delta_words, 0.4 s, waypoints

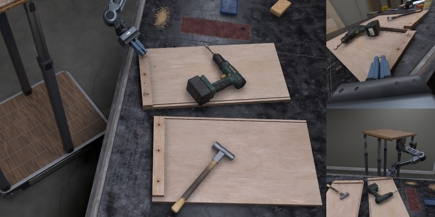R -25 1655 1392, 69 34 -63, -68 4 -73, 7. Camera 1728, 3 84 55, 100 -4 0

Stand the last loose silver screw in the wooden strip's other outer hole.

R left 1 down 3 away 1 tipaway 0 close 3
